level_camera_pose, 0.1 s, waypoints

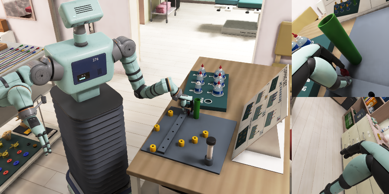R -405 694 792, 0 100 0, 59 0 -81, 81, tips 13 -10 103, 18 89 104, 3 90 105. L 202 888 1251, 12 98 -18, -93 4 -36, 12, tips 13 -22 104, 13 -56 105, 5 -37 63. Base. Camera 925, -2 53 85, 100 3 0
R399673448500600500559500419081t500500500i500500500m500500500 L550722563512598482407504464012t500500500i500500500m500500500 B500500500

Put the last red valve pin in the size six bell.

L550722563511598482407504464000t500492500i501508500
